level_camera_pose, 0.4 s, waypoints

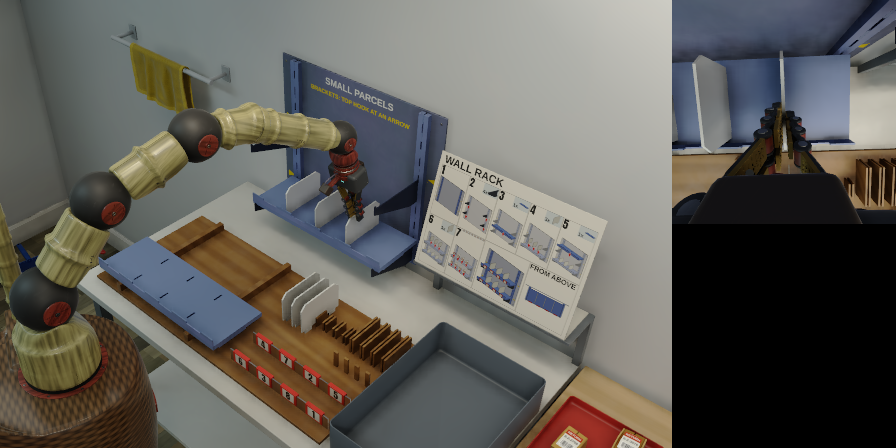R 65 1223 1672, 17 96 20, 75 1 -66, 3. Camera 1425, 0 60 80, 100 -1 0
R516806668517596520575501434003

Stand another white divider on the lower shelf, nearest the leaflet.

R516806668517597519575500434018
